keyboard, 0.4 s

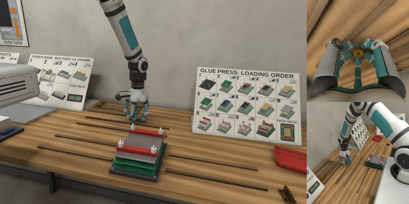R -63 346 776, 0 100 0, 31 0 95, 36, tips 0 -26 147, 24 -8 147, 15 21 147, -15 21 146, -25 -8 146. Base. Camera 361, 1 32 95, 100 -4 0

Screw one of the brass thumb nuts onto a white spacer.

> d1 w2 x9 thumb 0 4 0 index -5 2 -1 middle -3 -4 0 ring 2 -3 0 little 3 1 0
